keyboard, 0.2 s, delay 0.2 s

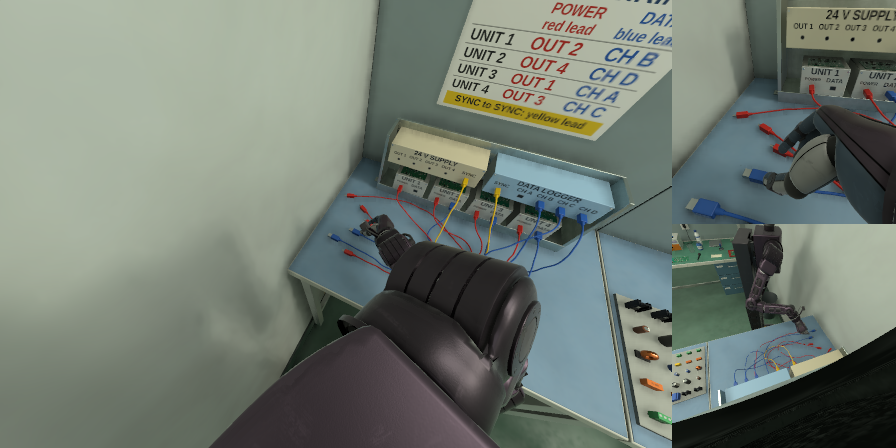R 92 581 393, -51 78 38, 59 0 80, 15, tips 13 20 104, 13 59 105, 5 36 62, -8 34 56, -18 33 50. Base. Head -45 55. Camera 1525, 0 82 57, 100 0 0

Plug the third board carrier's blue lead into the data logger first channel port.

> a15 f16 w1 q1
